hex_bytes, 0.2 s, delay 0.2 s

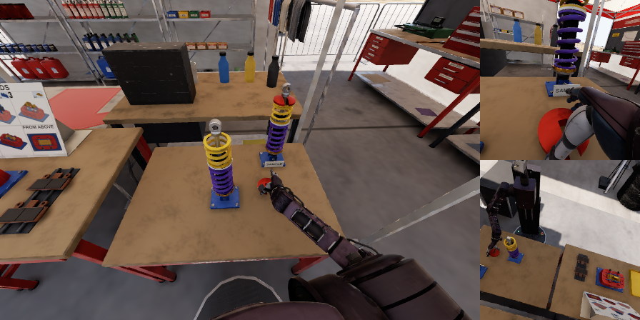R 113 619 416, -43 81 40, 53 -13 84, 81, tips 2 -6 103, 21 111 91, 3 104 103, -13 87 101, -31 76 91. Base. Head -17 48. Camera 1374, 0 74 67, 100 0 0

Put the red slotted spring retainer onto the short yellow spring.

6DF7E68567907E2883000800800800800800800800800800800800800800800800800800800800800
